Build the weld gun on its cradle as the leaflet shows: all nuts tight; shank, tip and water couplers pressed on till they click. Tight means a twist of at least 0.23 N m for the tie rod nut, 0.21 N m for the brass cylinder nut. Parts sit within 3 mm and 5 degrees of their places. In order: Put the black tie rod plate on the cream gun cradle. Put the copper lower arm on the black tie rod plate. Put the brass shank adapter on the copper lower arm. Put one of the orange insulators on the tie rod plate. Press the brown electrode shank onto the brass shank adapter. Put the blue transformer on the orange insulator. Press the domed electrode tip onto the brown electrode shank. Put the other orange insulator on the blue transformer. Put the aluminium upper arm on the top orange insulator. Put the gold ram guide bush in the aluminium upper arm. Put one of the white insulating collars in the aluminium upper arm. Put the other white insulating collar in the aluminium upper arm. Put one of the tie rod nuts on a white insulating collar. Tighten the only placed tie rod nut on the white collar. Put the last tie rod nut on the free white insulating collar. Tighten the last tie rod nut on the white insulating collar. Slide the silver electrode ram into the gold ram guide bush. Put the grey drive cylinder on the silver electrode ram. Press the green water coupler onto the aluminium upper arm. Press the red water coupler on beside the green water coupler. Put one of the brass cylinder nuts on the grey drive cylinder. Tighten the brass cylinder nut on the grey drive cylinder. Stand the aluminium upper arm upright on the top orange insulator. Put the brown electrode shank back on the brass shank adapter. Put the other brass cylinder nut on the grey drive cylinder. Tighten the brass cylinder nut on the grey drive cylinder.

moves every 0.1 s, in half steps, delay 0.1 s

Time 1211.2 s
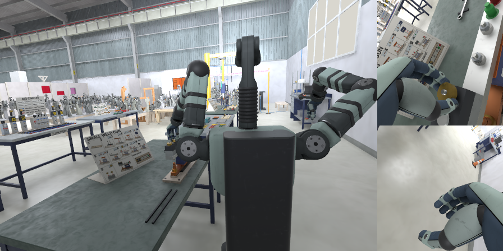C511 R669550519500600500534500594040t512513604i518566605m504566605r490567602e663512431 L476573525500600499554499416021t513477604i520444605m505444605r492465548e511485449

L497500501500600500500t503469487i497518494m500515494e436500519
L497500501500600500500t503475490i497515495m500512495e442510542
L498498499502600501500t502476491i498514496m500510496r499499499e453520566
L498498499502600501500t503473489i498515495m500512495e447528576
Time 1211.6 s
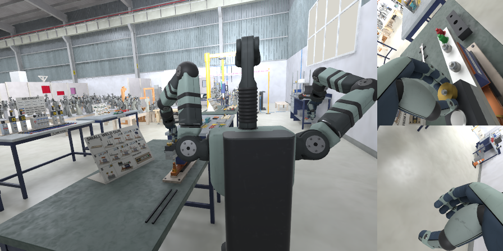C511 R668550519500600500534500594040t512513604i518566605m504566605r490567602e663512431 L476574525500600499482499402021t513478604i520444605m505444605r492465547e501485452

L498498499500600500500t503470487i498517494m499513494
L496498498500602500500t503468486i497518494m499514494
L496500498500602500500
L496500498499600502500i497518493
